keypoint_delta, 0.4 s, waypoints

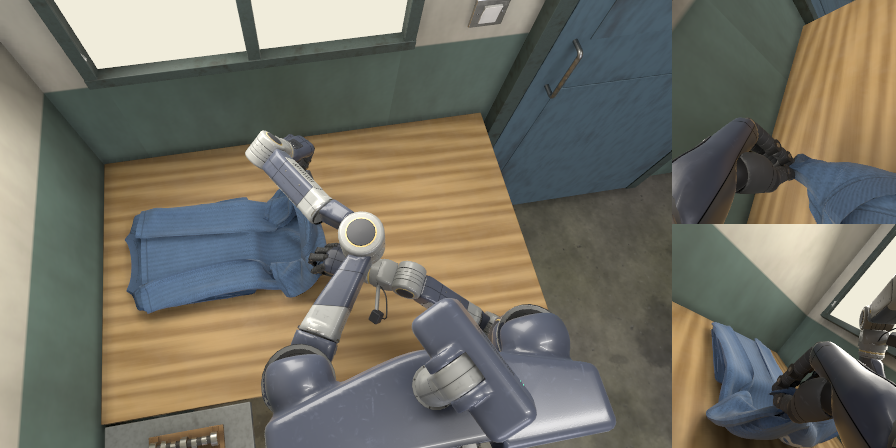R -25 1157 365, -56 81 19, -77 -59 26, 1, tips 14 41 124, 22 53 127, 5 60 123, -12 56 120, -27 53 109. L -77 1146 643, -9 100 -2, -62 -7 -78, 0, tips 15 -44 125, 23 -53 127, 6 -46 125, -13 -47 122, -27 -49 110. Base. Camera 1314, 1 92 39, 100 -2 0

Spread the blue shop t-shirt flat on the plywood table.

R498500501497498500504503498t506537479i497475487m500494497r500500500l500500500 L498501501501500499501500499t506461478i495526487m499510494r500500500l500499500 B500500500
